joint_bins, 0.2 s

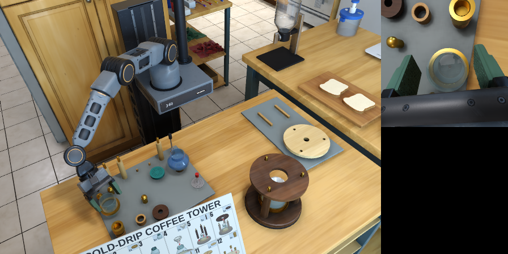R joints 55 68 53 48 57 80, 524 -463 955, 61 21 -76, 32 -95 0, 77. Torso joints 592. Base. Camera 1201 -455 1837, -65 32 -69, 50 86 -7

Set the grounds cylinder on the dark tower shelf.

128 133 125 129 127 126 210 128 128 128 128
